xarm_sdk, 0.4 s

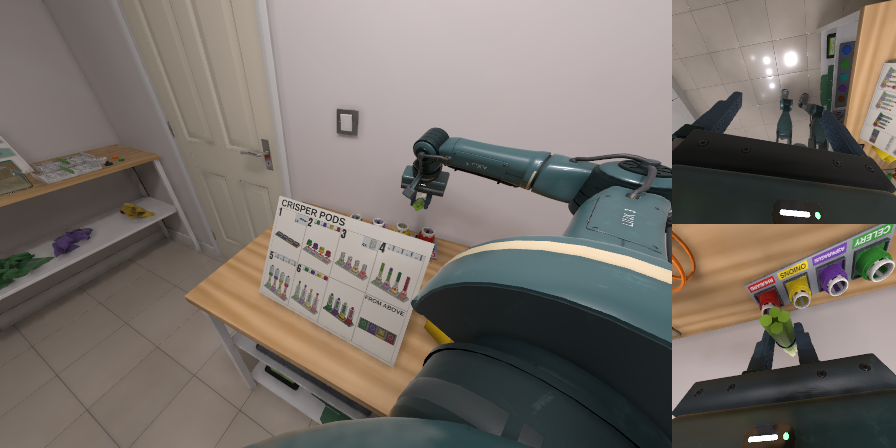R 372 -634 227, 14 -37 -92, 93 36 0, 28. L 473 236 385, 0 0 -100, 0 -100 0, 110. Base. Head -41 36. Camera 96 -58 571, 61 -53 -59, -66 -75 0
right.set_servo_cartesian([371.8, -633.8, 227.0, 179.9, 23.3, 111.0])
right.set_gripper_position(218)
left.set_servo_cartesian([472.8, 235.7, 384.8, -180.0, 0.0, 0.0])
left.set_gripper_position(850)
base.move(0.0, 0.0, 0.0)
head.move(-41.0, 35.8)

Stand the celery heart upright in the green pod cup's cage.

right.set_servo_cartesian([395.7, -609.8, 233.2, 179.7, 2.4, 81.2])
right.set_gripper_position(174)
left.set_servo_cartesian([472.5, 235.9, 385.0, -180.0, 0.0, 0.0])
head.move(-41.2, 35.8)
